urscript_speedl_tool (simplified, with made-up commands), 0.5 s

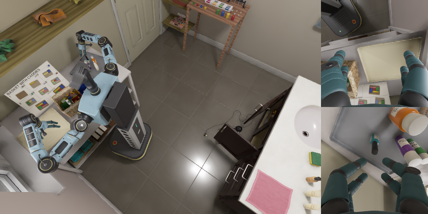R -812 1298 1243, -32 94 -12, 34 0 -94, 30, tips 18 -23 131, 19 23 131, -19 22 131, -19 -23 131. L -845 1188 413, -3 100 4, -76 0 -66, 112, tips 19 66 131, 19 -66 131, -19 -66 131, -19 66 131. Base. Camera 2210, -3 90 44, 100 3 0

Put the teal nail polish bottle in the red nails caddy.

right: speedl(in_tool([0.022, 0.001, 0.069, 0.00, 0.00, 0.00]), a=5)
right: rq_move(201)
right: set_thumb([0.000, 0.010, 0.000])
right: set_index([0.000, -0.010, 0.000])
right: set_middle([0.000, -0.009, 0.000])
right: set_ring([0.000, 0.010, 0.000])
left: speedl(in_tool([0.000, 0.000, 0.000, 0.00, 0.00, 0.00]), a=5)
left: rq_move(0)
left: set_thumb([0.000, 0.000, 0.000])
left: set_index([0.000, 0.000, 0.000])
left: set_middle([0.000, 0.000, 0.000])
left: set_ring([0.000, 0.000, 0.000])
set_base([0.000, 0.000, 0.000])
